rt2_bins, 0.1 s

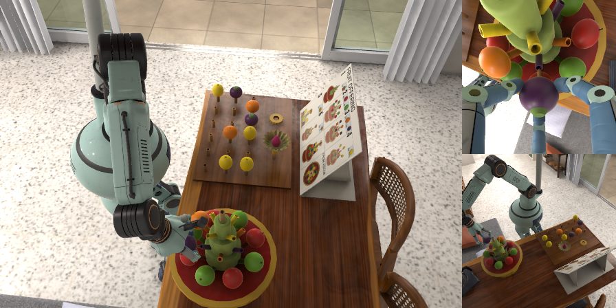R 30 -507 1032, 36 14 -92, -54 -77 -33, 44, tips 0 -30 145, 26 15 145, -25 15 145. Base. Camera -29 -1016 1997, 21 60 -77, 95 -32 1

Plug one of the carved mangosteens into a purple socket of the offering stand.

0 131 128 125 128 128 128 202 128 128 128 128 128 128 128 128 128 128 128 128
